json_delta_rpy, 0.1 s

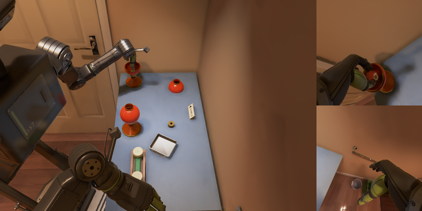R 499 -155 388, 0 0 -100, 100 0 0, 96, tips 15 -12 123, 21 106 124, 4 106 125, -13 107 122, -28 104 102. L 157 655 143, -1 1 -100, 29 -96 -1, 28, tips 15 -24 125, 24 -66 126, 7 -68 126, -10 -40 66, -22 -39 60. Base. Camera 609 -373 1054, -18 63 -75, 96 29 1

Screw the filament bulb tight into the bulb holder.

{"right": {"position": {"x": -0.6, "y": -0.4, "z": 0.2}}, "left": {"position": {"x": -0.2, "y": -0.3, "z": -0.2}, "rotation": {"roll": -0.2, "pitch": 0.0, "yaw": -9.9}, "grip": 0.15, "thumb": {"thumb_x": -0.1, "thumb_y": -0.7, "thumb_z": -1.0}, "ring": {"ring_x": 0.0, "ring_y": 0.4, "ring_z": -1.1}, "little": {"little_x": 0.5, "little_y": 0.0, "little_z": -1.1}}}
